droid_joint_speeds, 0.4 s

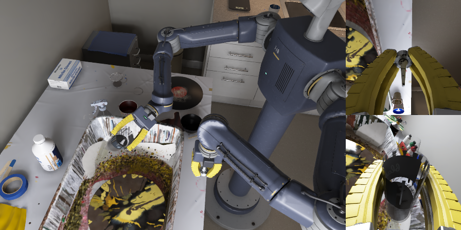R joints 78 22 -96 95 163 49 44, 769 64 309, 83 52 -21, 54 -65 54, 60. L joints 92 50 -91 119 -123 109 102, 502 250 284, -1 0 -100, -93 37 1, 18. Camera 774 647 1105, -22 -62 -75, -96 29 4

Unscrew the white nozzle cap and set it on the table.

[0.12, -0.36, -0.37, -0.46, -0.08, 0.01, -0.39, 0.53, -0.41, -0.02, -0.10, -0.07, -0.27, -0.34, 0.14, 0.90]
